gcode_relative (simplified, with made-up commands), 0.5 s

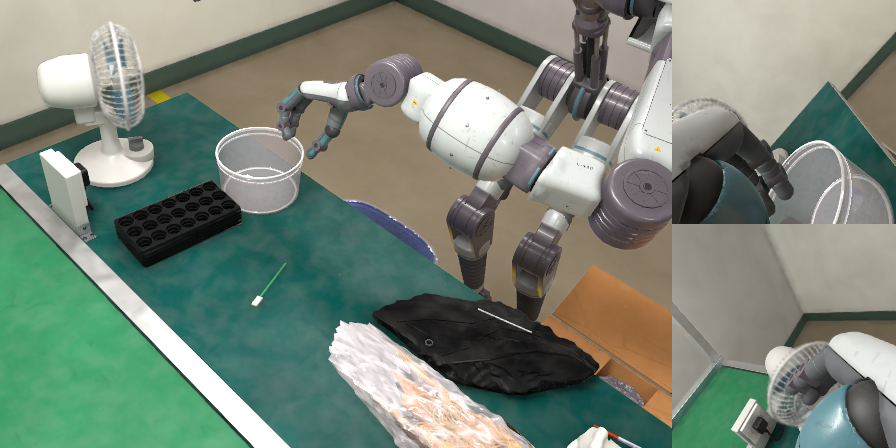R 683 -407 423, 74 32 -60, 24 -95 -20, 119, tips 21 -14 152, 30 130 154, 6 130 155. L 641 -245 159, 34 -22 -91, 2 97 -23, 40, tips 21 -26 154, 30 -91 156, 6 -83 152. Camera 1494 544 961, -59 -47 -66, -67 74 6

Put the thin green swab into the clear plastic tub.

T2 G91 G1 X0.0 Y0.0 Z0.0 A0.0 B0.0 C0.0 S84.9
T2 M100 (thumb) -0.2 31.5 -3.7
T2 M100 (index) -6.5 -28.5 -4.3
T2 M100 (middle) 2.2 20.4 -48.5
